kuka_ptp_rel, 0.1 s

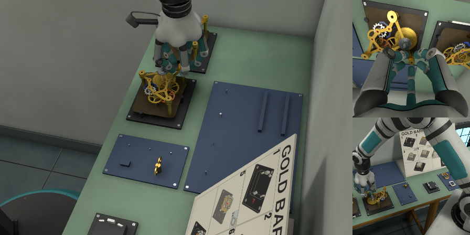R joints -4 39 103 0 37 -8, 591 33 78, 0 0 -100, 98 20 0, 30, tips 0 -23 146, 22 -7 146, 14 18 146, -13 19 146, -23 -7 146. Torso joints 768. Base. Camera 421 -609 711, 14 61 -78, 95 -30 -6

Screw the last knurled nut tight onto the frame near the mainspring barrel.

PTP_REL {A1 0.01, A2 -0.03, A3 0.04, A4 0.03, A5 -0.05, A6 -11.22}
GRIP(29.7)
